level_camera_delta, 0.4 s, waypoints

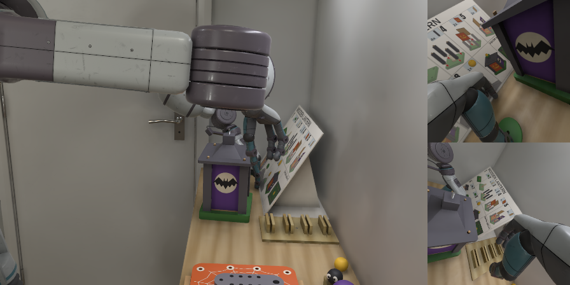R 145 357 1137, 8 99 -9, 77 -1 64, 50, tips 21 23 153, 30 93 155, 5 93 154. L 127 570 1497, -2 100 1, -85 -2 53, 68, tips 22 6 152, 21 -109 155, 9 -54 92. Base. Camera 1414, 1 27 96, 100 -2 0

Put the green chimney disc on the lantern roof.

R501500501t500500500i500500500m500500500 L500501499498500497482t500482501i501503500m500500500 B500500500
